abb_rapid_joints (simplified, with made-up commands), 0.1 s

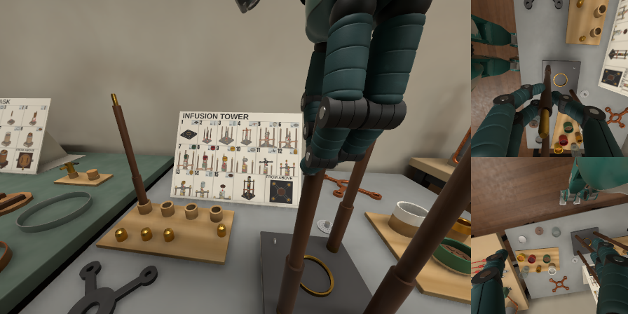R joints 20 124 20 127 -45 92 137, 249 -303 1164, 0 0 -100, 0 100 0, 126, tips 0 -75 146, 12 74 147, -12 74 147. L joints 116 39 -86 110 -72 76 100, 344 -14 1024, 0 -1 -100, 99 13 0, 0, tips 0 9 143, 12 -14 147, -12 0 143. Torso joints 482. Base. Head 15 23. Camera 197 24 1074, 89 24 -39, 27 -96 0
T_ROB_R: MoveAbsJ [20.4,124.0,19.6,127.3,-44.5,91.9,136.7], v10, fine, tool0;
T_ROB_R: g_MoveTo 126.1;
T_ROB_R: Set_thumb [0.0,-74.9,145.6];
T_ROB_R: Set_index [11.5,73.7,146.7];
T_ROB_R: Set_middle [-11.5,73.7,146.7];
T_ROB_L: MoveAbsJ [115.7,38.7,-86.4,110.3,-71.9,76.1,99.8], v10, fine, tool0;
T_ROB_L: g_MoveTo 0.0;
T_ROB_L: Set_thumb [0.0,9.2,143.1];
T_ROB_L: Set_index [11.5,-14.4,146.7];
T_ROB_L: Set_middle [-11.5,0.0,142.7];
Set_torso [482.2];
Set_base [0.0,0.0,0.0];
Set_head [15.4,23.0];

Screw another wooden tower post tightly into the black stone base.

T_ROB_R: MoveAbsJ [20.0,124.4,19.7,127.2,-44.4,91.6,136.5], v20, fine, tool0;
T_ROB_R: Set_index [11.5,73.6,146.8];
T_ROB_R: Set_middle [-11.5,73.6,146.8];
T_ROB_L: MoveAbsJ [112.8,38.3,-83.2,110.2,-74.0,79.0,71.2], v150, fine, tool0;
T_ROB_L: Set_thumb [0.0,-5.1,135.3];
T_ROB_L: Set_index [11.5,7.8,137.0];
T_ROB_L: Set_middle [-11.5,2.6,141.7];
Set_base [0.1,0.0,0.0];
Set_head [15.3,23.0];
